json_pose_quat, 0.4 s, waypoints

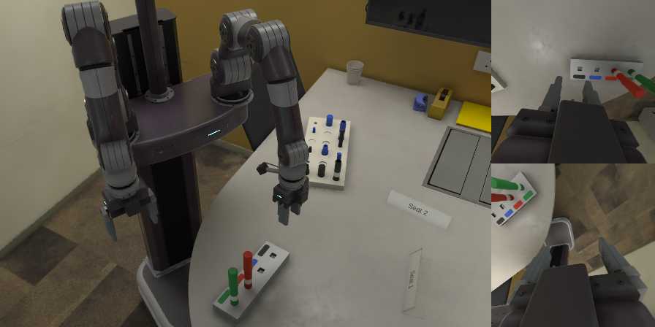R 342 -264 318, 0 0 -100, 0 -100 0, 94. L 437 138 204, 1 0 -100, 26 -97 0, 42. Base. Camera 1148 -443 1184, -64 40 -65, 54 84 -1
{"right": {"position": [0.342, -0.264, 0.318], "rotation": [0.000, -1.000, 0.000, 0.001], "gripper": 0.094}, "left": {"position": [0.437, 0.138, 0.204], "rotation": [0.000, -0.992, -0.129, -0.003], "gripper": 0.042}, "base": [0.000, 0.000, 0.000]}

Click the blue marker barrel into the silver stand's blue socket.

{"right": {"position": [0.342, -0.263, 0.318]}, "left": {"position": [0.387, 0.280, 0.192], "rotation": [0.004, -0.980, -0.201, -0.002]}}
